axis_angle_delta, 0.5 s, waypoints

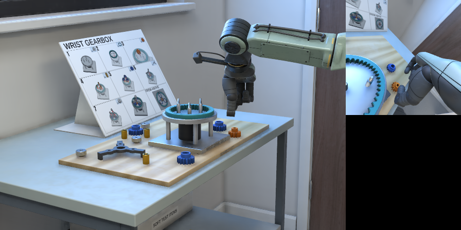R 419 0 75, 2 -3 -100, 43 -90 4, 27, tips 22 25 128, 22 88 130, 8 53 90, -13 49 80. Camera -422 1288 451, 62 -75 -24, -78 -63 -2

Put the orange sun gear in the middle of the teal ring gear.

position: -0.7 -0.3 -3.5; rotation: -0.04 0.04 -1.00 8.5; gripper: 2.7; thumb: 0.0 0.0 0.0; index: -0.1 0.0 0.0; middle: 0.0 0.0 0.1; ring: 0.0 0.0 0.0
